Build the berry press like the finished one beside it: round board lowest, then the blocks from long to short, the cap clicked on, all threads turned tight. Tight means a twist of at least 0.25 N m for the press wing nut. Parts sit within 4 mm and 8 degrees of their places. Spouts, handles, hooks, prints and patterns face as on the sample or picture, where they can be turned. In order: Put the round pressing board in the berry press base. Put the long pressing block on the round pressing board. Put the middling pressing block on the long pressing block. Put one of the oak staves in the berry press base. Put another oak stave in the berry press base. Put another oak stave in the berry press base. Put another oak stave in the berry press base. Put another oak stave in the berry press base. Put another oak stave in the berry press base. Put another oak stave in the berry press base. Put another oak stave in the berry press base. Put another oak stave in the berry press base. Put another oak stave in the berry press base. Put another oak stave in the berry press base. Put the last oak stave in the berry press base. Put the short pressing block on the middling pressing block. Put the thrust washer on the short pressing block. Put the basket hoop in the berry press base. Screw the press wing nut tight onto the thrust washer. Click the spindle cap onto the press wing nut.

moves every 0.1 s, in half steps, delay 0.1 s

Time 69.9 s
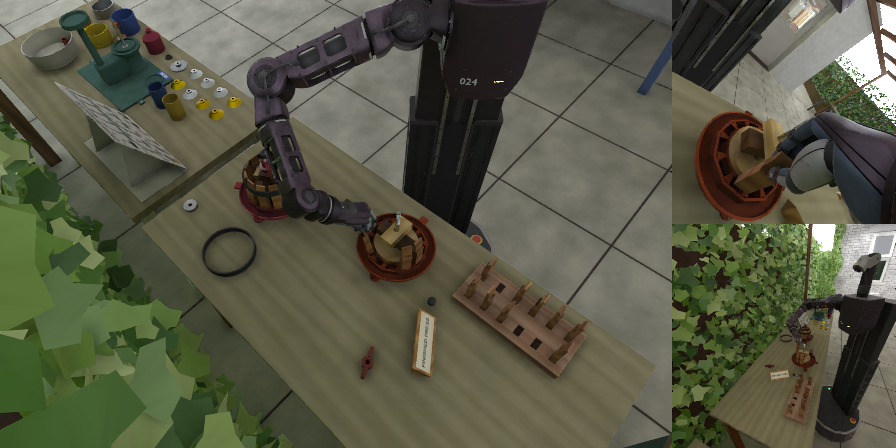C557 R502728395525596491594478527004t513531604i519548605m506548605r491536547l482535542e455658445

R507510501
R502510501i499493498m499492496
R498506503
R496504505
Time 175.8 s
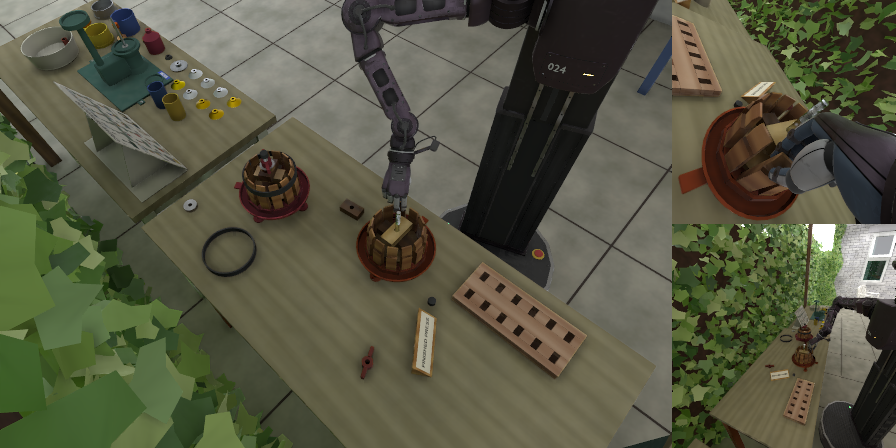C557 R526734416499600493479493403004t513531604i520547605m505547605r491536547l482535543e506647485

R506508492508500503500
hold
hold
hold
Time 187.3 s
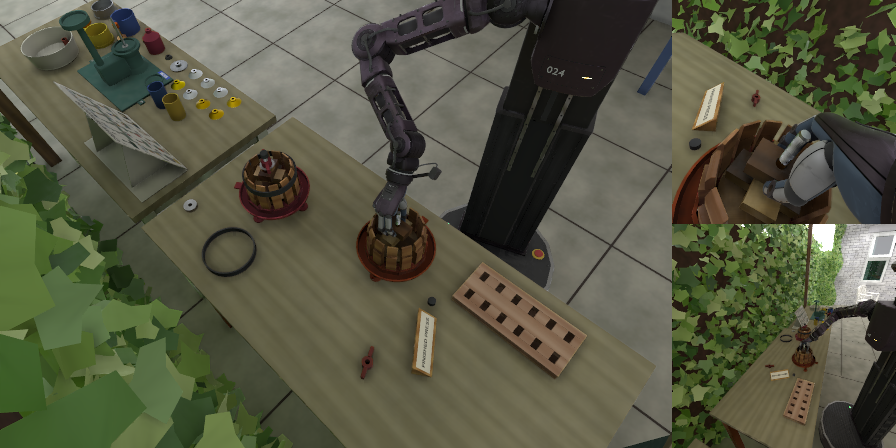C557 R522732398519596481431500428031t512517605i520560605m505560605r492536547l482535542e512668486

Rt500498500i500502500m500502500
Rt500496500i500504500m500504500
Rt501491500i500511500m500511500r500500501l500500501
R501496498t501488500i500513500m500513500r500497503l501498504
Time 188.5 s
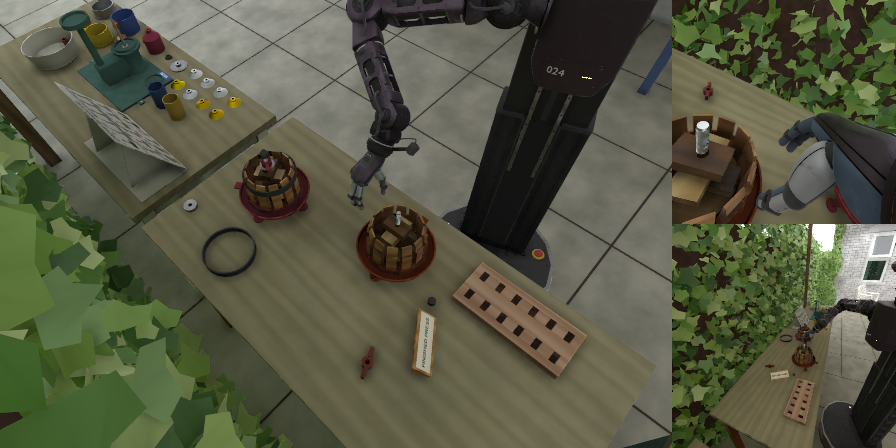C557 R505722416512597479415500447057t513504605i520574605m506575605r492534554l482532549e509651496

R475486526502510501500
R494494508
hold
hold
hold
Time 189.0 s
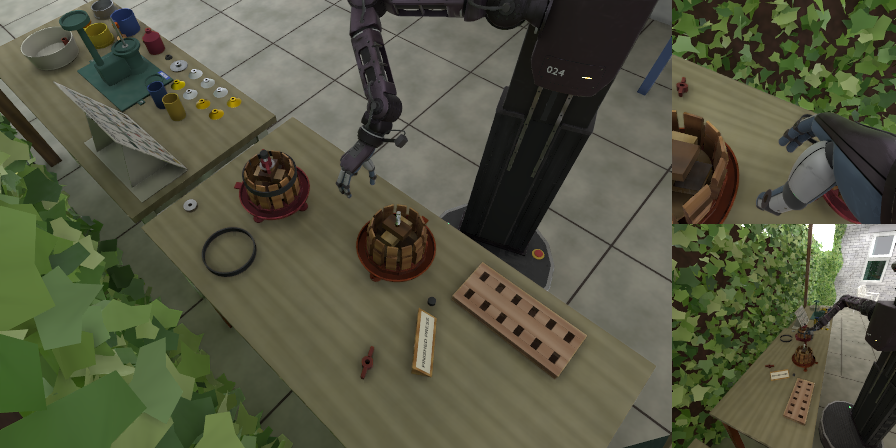C557 R500720421510597479412499453057t513505605i520574605m506575605r492534555l483532550e509644499

hold
R503500500
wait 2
B500499501
B499494503
B498486507
B498477511
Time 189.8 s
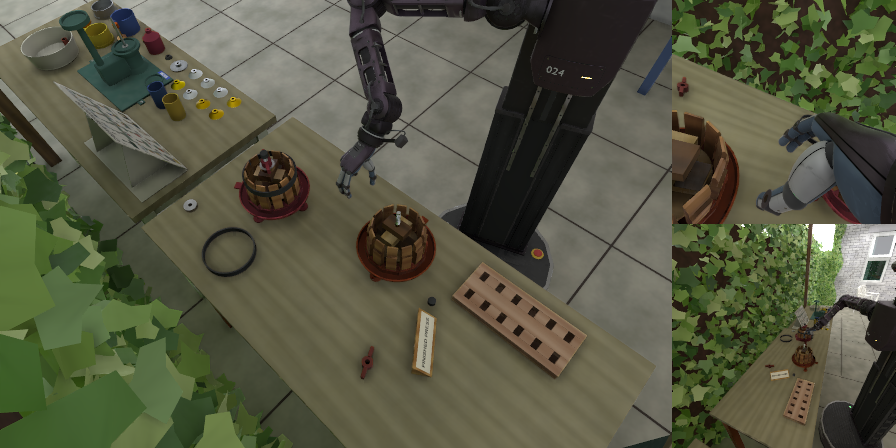C557 R500720420510597480412499452057t513505605i520574605m506575605r492534555l483532550e508644499

B497470515
B496463519
B496458522
B496453524
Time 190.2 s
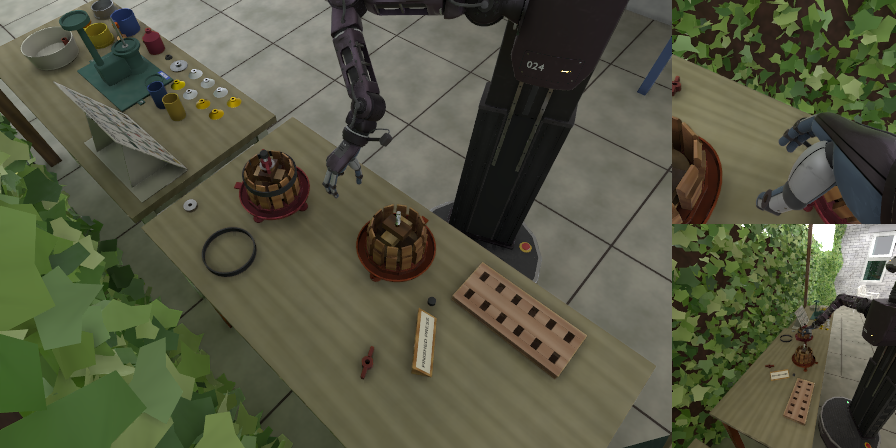C557 R490720422511597480414499448057t513505605i520574605m506575605r492534555l483532550e497644501

B495448527
B495443529
B495440531
B495439531
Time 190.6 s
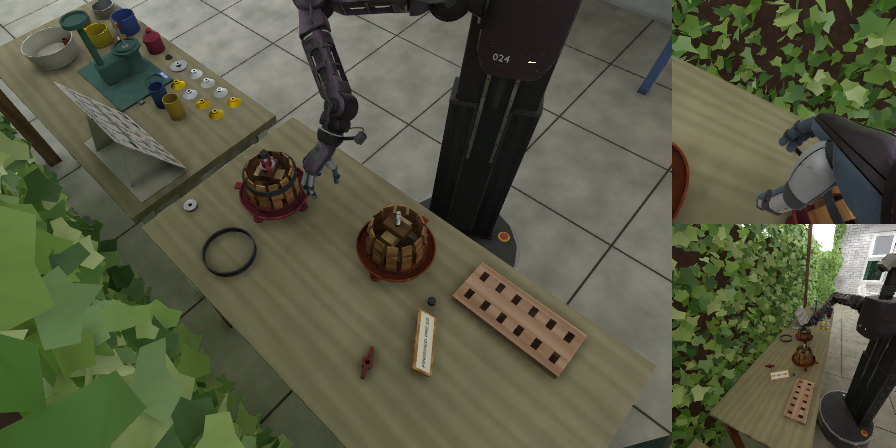C557 R476720422513597481419499442057t513505605i520574605m506575605r492534555l483532550e477644501

B495439531
B495439531
B495440531
B495444529
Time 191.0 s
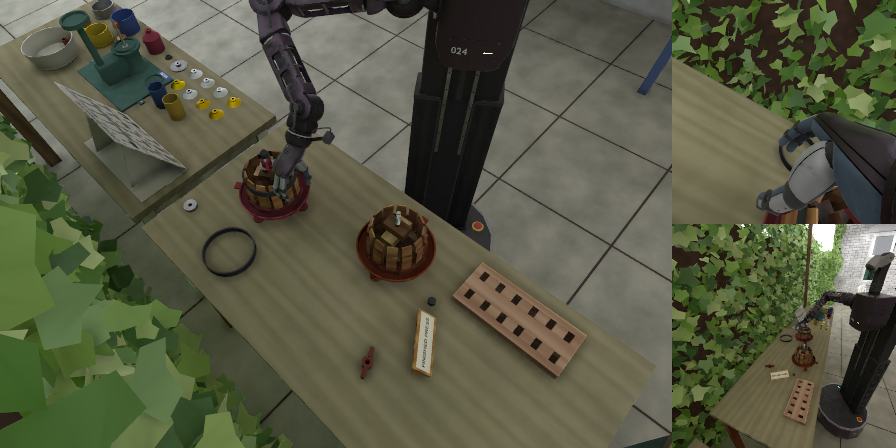C557 R459720421514597482424499435057t513505605i520574605m506575605r492534555l483532550e453644500

B495446528
B495450526
B496456523
B497461520
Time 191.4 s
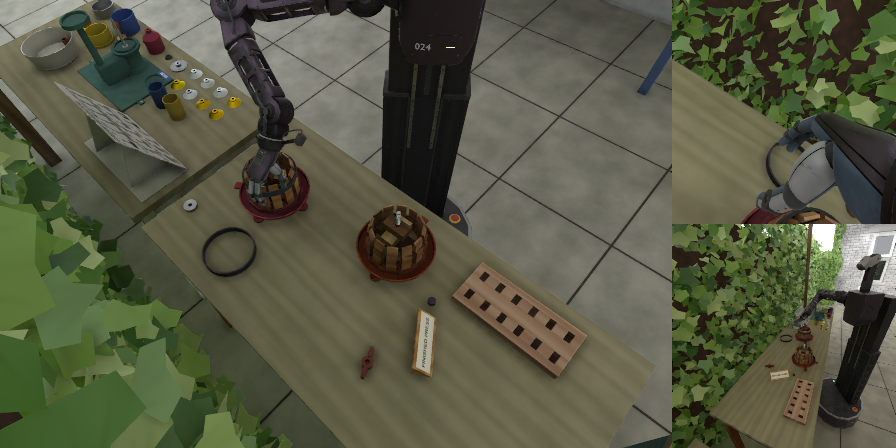C557 R444720418516597483430499429057t513505605i520574605m506575605r492534555l483532550e432644496

R506498499502500501500 B497467517
B497475513
B498483509
R506498499 B499490505
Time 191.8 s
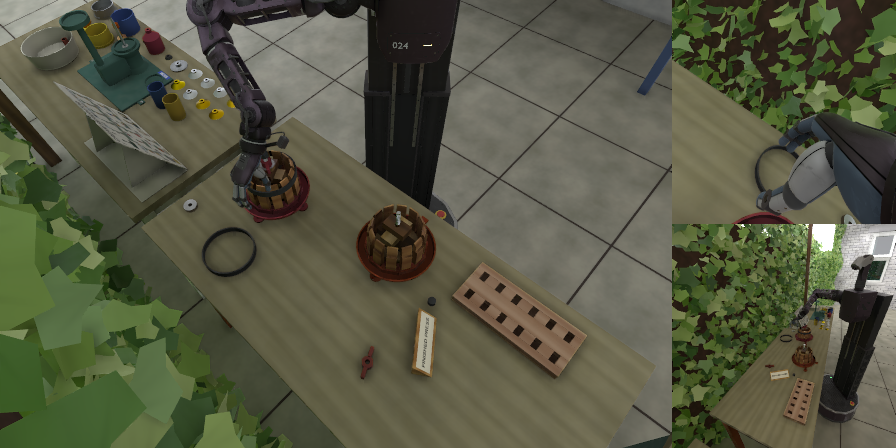C557 R436720416516597485433500426057t513505605i520574605m506575605r492534555l483532550e419644494

hold
hold
hold
hold
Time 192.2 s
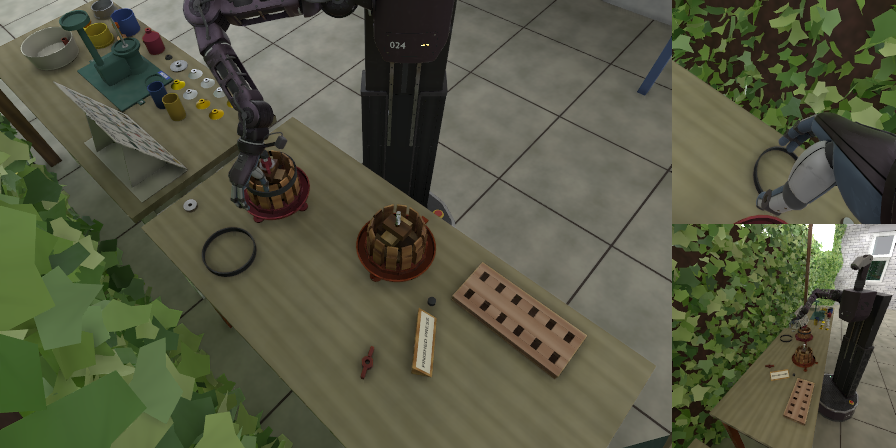C557 R435720416516597485433500426057t513505605i520574605m506575605r492534555l483532550e416644493

hold
R476500492500506500500
R452504483502512501500
R421518487503520502500
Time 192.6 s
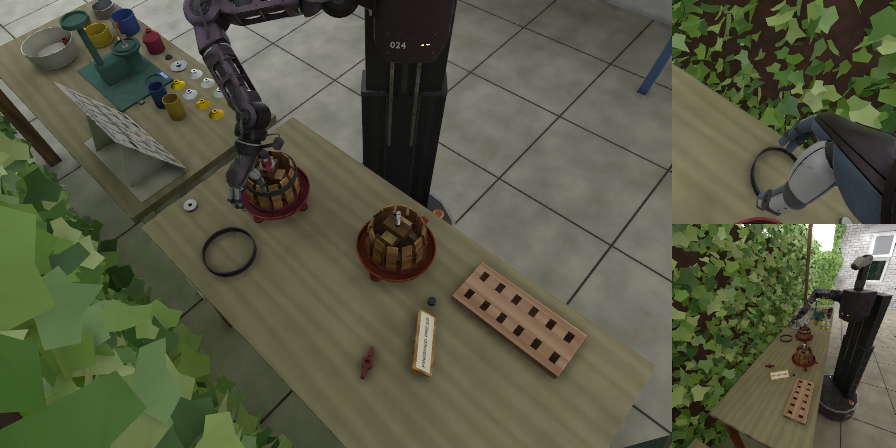C557 R432720415516597484431500427057t513505605i520574605m506575605r492534555l483532550e416644493

R400536499505528504500
R391548514505532504500
R389554526505534504500
R393556536504534505500
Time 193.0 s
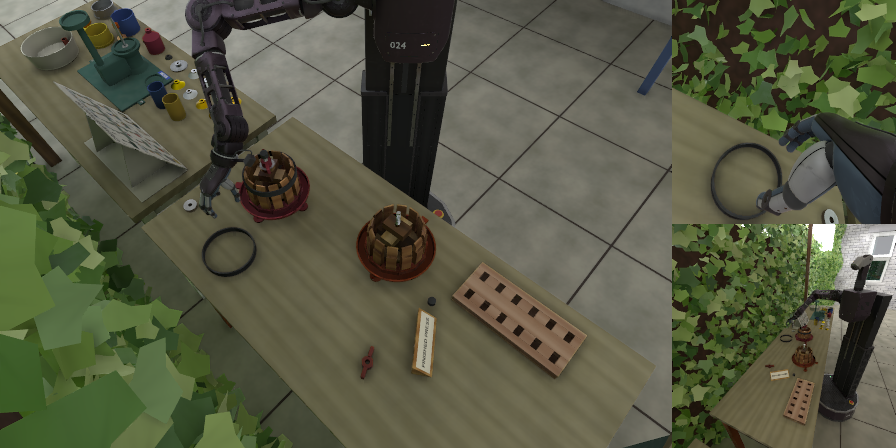C557 R411728415511598485419501442057t513505605i520574605m506575605r492534555l483532550e417647492

R399558546504532505500
R403560554505532504500
R406562559506532502500
R410564567506534502500
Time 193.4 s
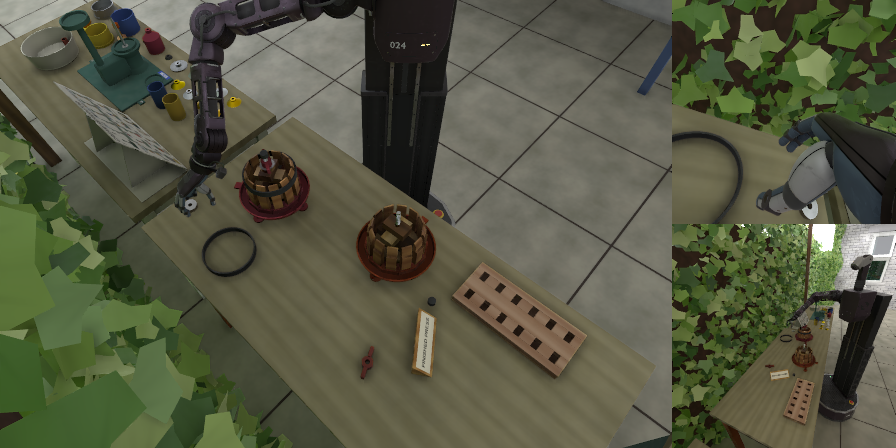C557 R390740425506599486408500462057t513505605i520574605m506575605r492534555l483532550e418652492

R420566574505532504500
R433568580505530504500
R448570581504528501500
R469564567504522501500
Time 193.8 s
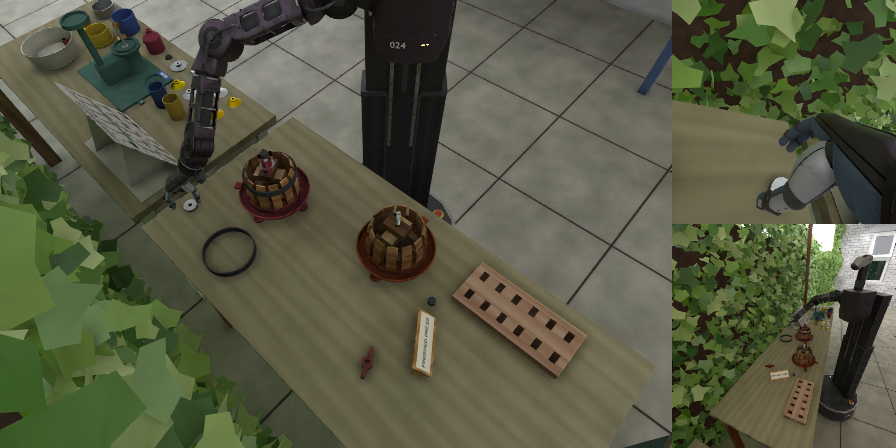C557 R374754440502599488401500483057t513505605i520574605m506575605r492534555l483532550e420661491

R487550543
R500530520502504501500
R502510507
R503500500
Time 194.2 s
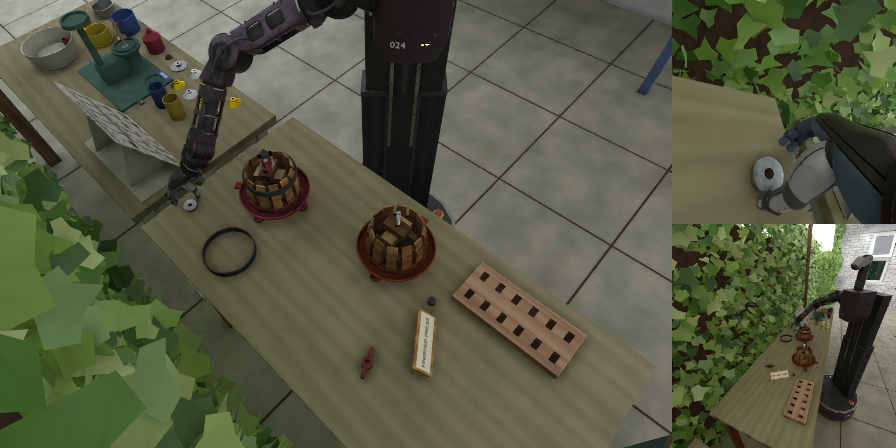C557 R370763448502599490400501490057t513505605i520574605m506575605r492534555l483532550e424670490

hold
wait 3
R503496500
hold
hold
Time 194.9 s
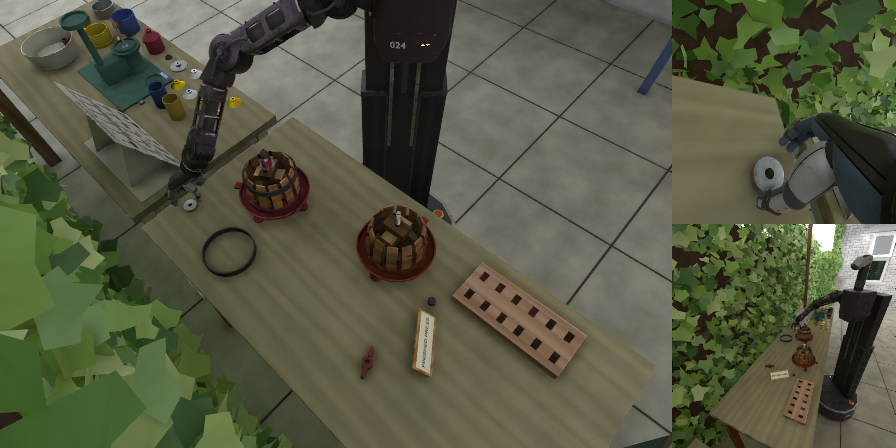C557 R370763448502599490400501490057t513505605i520574605m506575605r492534555l483532550e424670490

R503498500
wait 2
R504512501499500502500m500499500
R504526501t500507500i500497500m500496500r500500499l500500499
R506530499t500501500i500499500m500499500r500500501l500501500
R504524501t500508500i500496500m500496500r500500499l500501499
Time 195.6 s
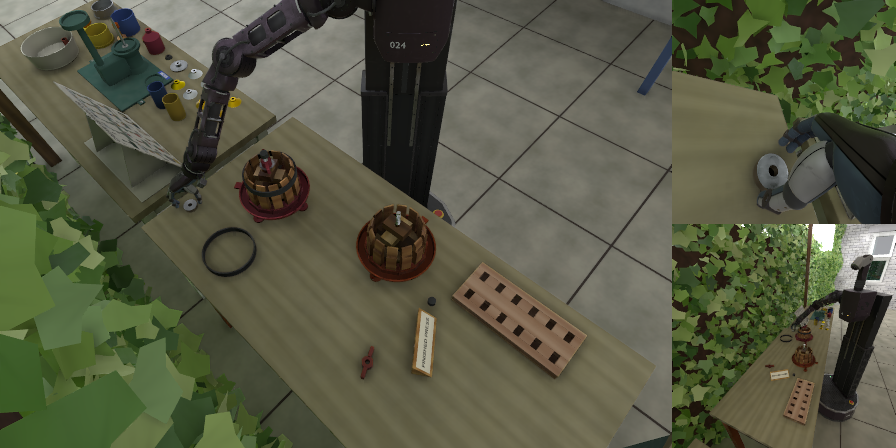C557 R370766448501599489400500490053t513507605i520573605m506573605r492534555l482532550e425673489

R504514501t500501500i500498500m500498500r500500501l500500501
Rt500505500i500497500m500496500r499500500l500499500
Rt500498500i500499500m500499500r500500501l500500501
Rm499498500
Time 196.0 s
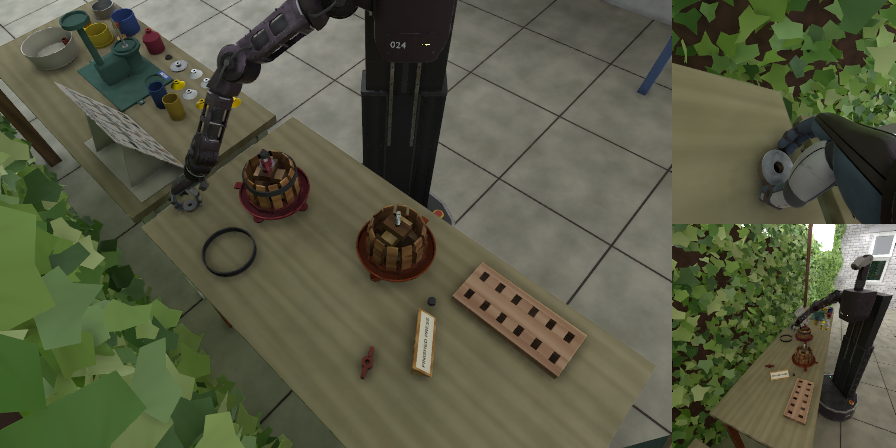C557 R370768448501599489400499490047t513511605i520570605m506571605r492534555l482533550e427676488

hold
Rt500503500i500495500m500495500
hold
Ri500495500
Rt500504500i500495500m500495501
Ri500495500
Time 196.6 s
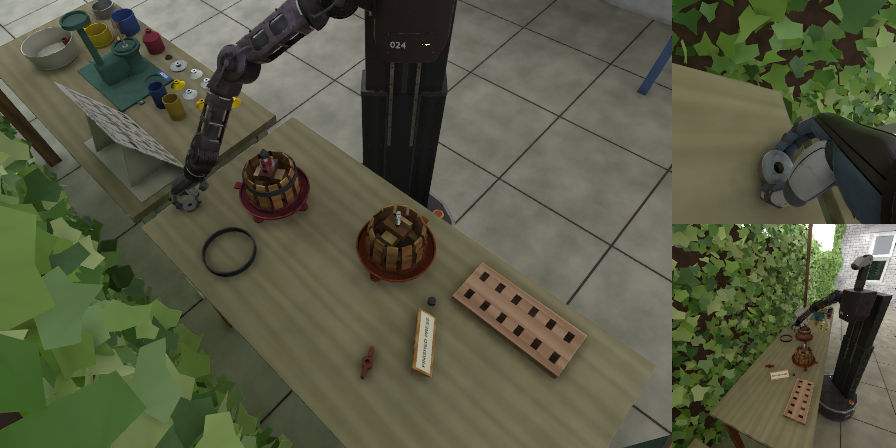C557 R370768448500599489400499490042t513512605i520565606m506568605r492534556l482533550e427677488

Rt500504500i500494500m499495500
Rt500499500i500499500m499494500
hold
Rm500495500
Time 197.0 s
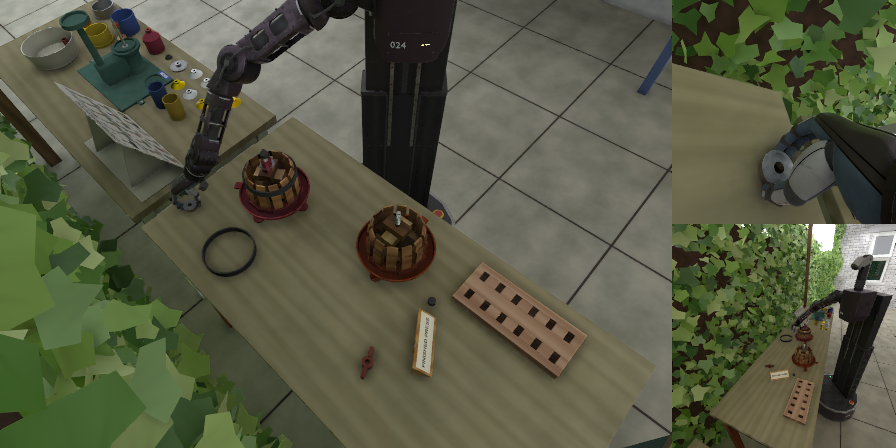C557 R370768447500599489400499490038t512513605i520562606m505565605r492534556l482533550e427677488

Rm500495500
Rm500495500
Rm500495500
Rm500495500
Rt500504499i500497499m500499499
Rt500510498i500495499m500497499r500500498l500500498
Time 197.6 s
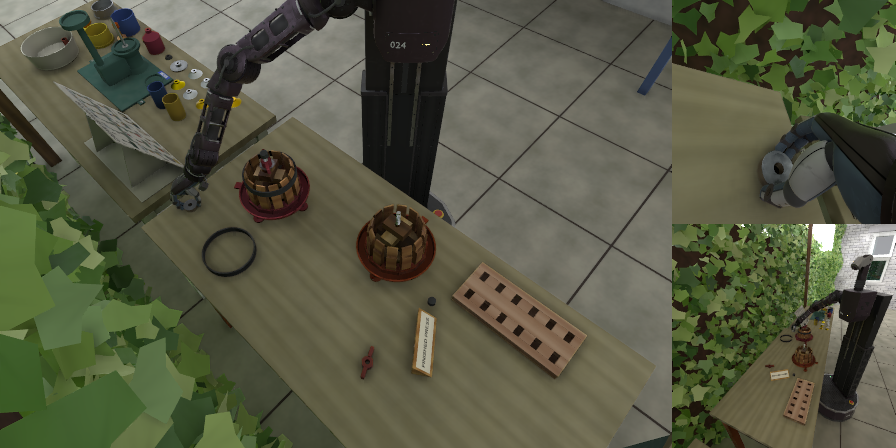C557 R370768448500599489400499490037t513511605i520562606m505560605r492534556l482533550e427676488

Rt501516497i499492498m500495498
R504494501t501516497m500493498r500500497
R506482499i499492498m500492498l501500498
R510462490500492500500r500500498
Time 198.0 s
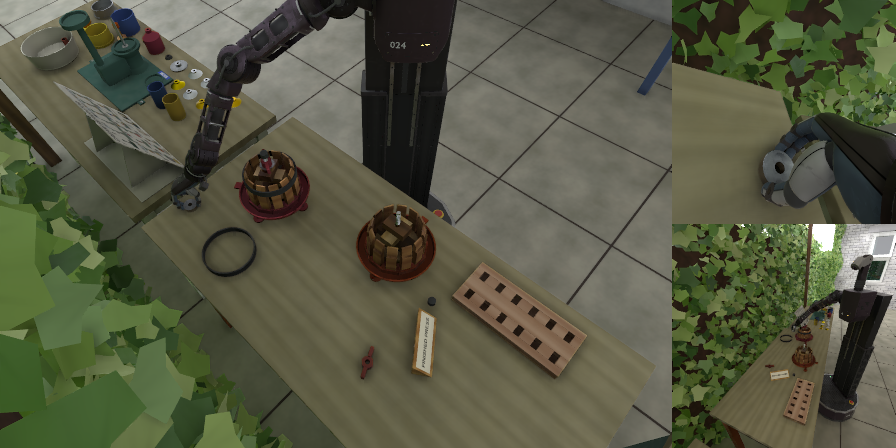C557 R371768448501599489400500490034t513514604i520560605m505561605r492534554l482533549e427676488

R524442476500472500500r500500498l501500498
R542432462500452500500i499492499r500500498l500500498e466424521
R561436454500434500500e471426518
R574444451500424500500r499500498l500500498e479436514
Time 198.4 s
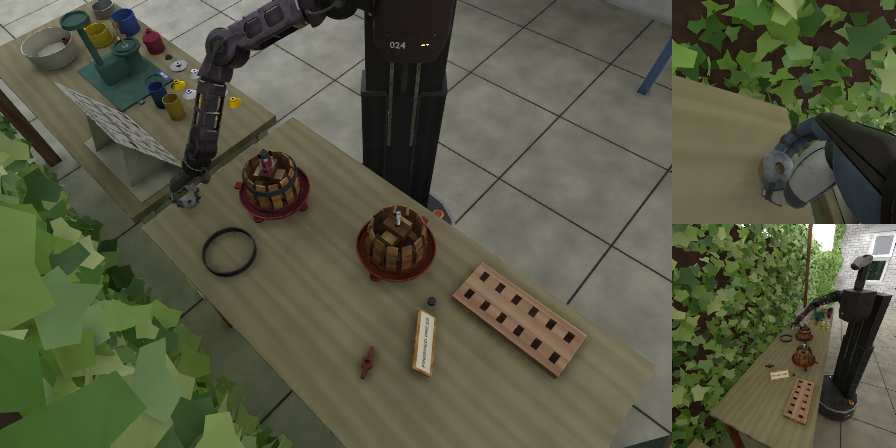C557 R375759443502599490404499473033t513514604i520560605m506560605r492534551l483533546e422665492

R582448450500420500500
R588450449500420500500m499492498r500500498l500500498
R595452449500420497500
R588458455500428497500
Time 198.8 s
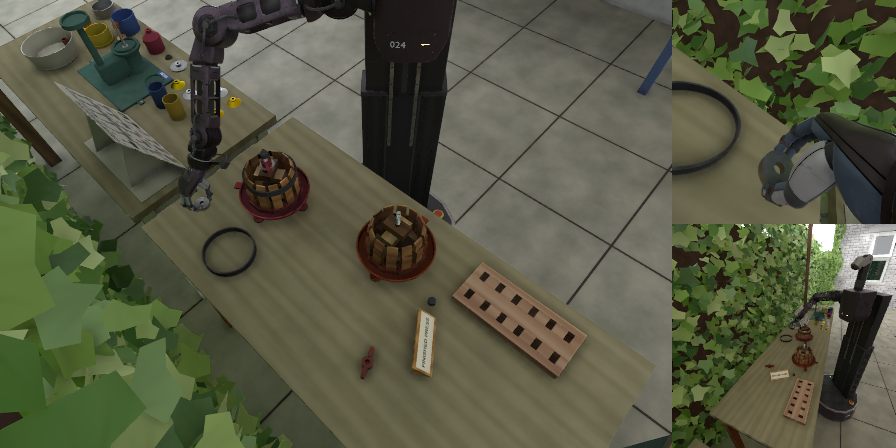C557 R390748433507600493431499427033t513514604i520560605m506560605r492534549l482533544e418653494

R573466465498446499500r500501499l500501499
R559474472500460500500
R556478477500464500500
R554476476500466500500
